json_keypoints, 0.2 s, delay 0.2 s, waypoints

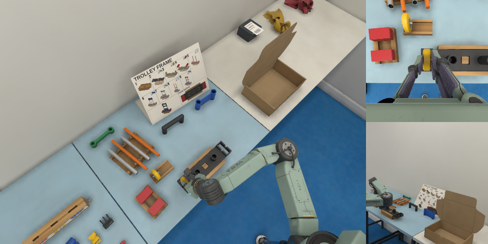R 705 124 130, 46 0 -89, 0 -100 0, 19. Base. Camera 574 311 1142, 32 -33 -89, -68 -74 3
{"arm": {"points": [650.3, 124.4, 236.6, 705.2, 144.0, 129.9, 705.3, 105.0, 129.9]}, "base": [0.0, 0.0, 0.000]}

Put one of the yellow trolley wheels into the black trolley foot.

{"arm": {"points": [649.5, 124.3, 226.2, 705.3, 138.5, 120.0, 705.3, 110.3, 120.0]}, "base": [-0.3, 0.2, 0.000]}
